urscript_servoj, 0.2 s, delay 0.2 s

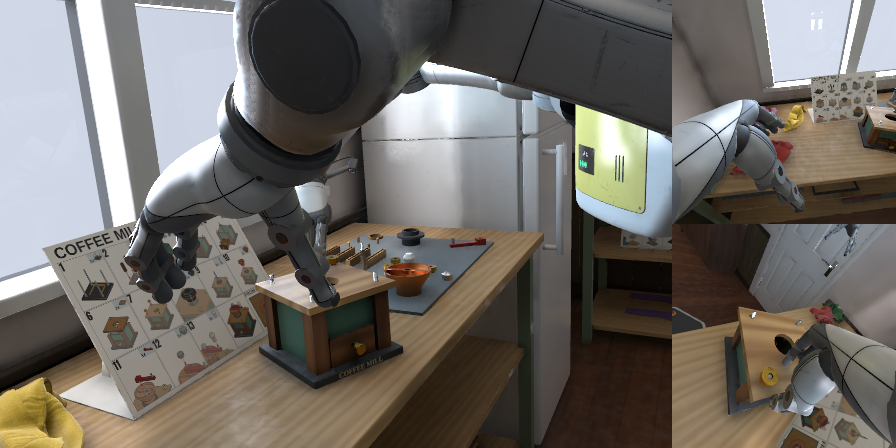R joints 82 75 -108 99 -37 38 98, 551 -242 155, 0 0 -100, 9 100 0, 33, tips 13 17 134, 16 85 136, 7 47 80, -11 43 71. L joints 22 80 0 105 110 -67 12, 582 418 342, -9 -50 -86, -94 33 -10, 104, tips 9 10 133, 25 -112 135, 6 -113 135, -11 -113 131. Torso joints 751. Base. Camera 514 845 473, 0 -97 -23, -100 2 -8
servoj([1.4290, 1.3043, -1.8827, 1.7212, -0.6484, 0.6694, 1.7188]) # right
rq_move(175) # right
set_thumb([0.013, 0.017, 0.134]) # right
set_index([0.016, 0.085, 0.136]) # right
set_middle([0.007, 0.047, 0.080]) # right
set_ring([-0.011, 0.043, 0.071]) # right
servoj([0.3923, 1.3908, 0.0019, 1.8298, 1.9255, -1.1716, 0.2143]) # left
rq_move(0) # left
set_thumb([0.009, 0.010, 0.133]) # left
set_index([0.025, -0.112, 0.135]) # left
set_middle([0.006, -0.113, 0.135]) # left
set_ring([-0.011, -0.113, 0.131]) # left
set_torso([0.751])
set_base([0.000, 0.000, 0.0000])

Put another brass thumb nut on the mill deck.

servoj([1.4683, 1.3372, -1.8738, 1.7311, -0.6478, 0.7319, 1.7203]) # right
rq_move(174) # right
set_index([0.016, 0.084, 0.136]) # right
set_middle([0.007, 0.047, 0.081]) # right
servoj([0.3907, 1.3916, 0.0033, 1.8312, 1.9260, -1.1710, 0.2147]) # left
set_base([0.000, 0.000, 0.0001])
